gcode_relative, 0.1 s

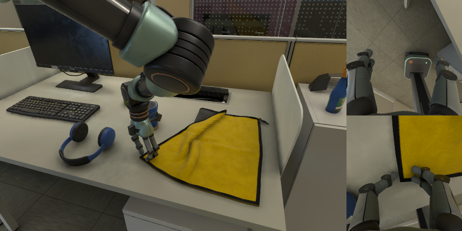R 255 -492 767, -3 -2 -100, -95 -32 4, 30, tips 0 -24 145, 12 23 146, -12 23 146. L 544 238 892, 0 0 -100, 0 -100 0, 126, tips 0 75 145, 12 -74 147, -12 -74 147. Camera -318 -329 1272, 77 -37 -52, -45 -89 -3

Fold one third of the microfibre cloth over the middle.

T1 G91 G1 X0.0 Y0.0 Z0.0 A0.0 B0.0 C0.0 S21.7
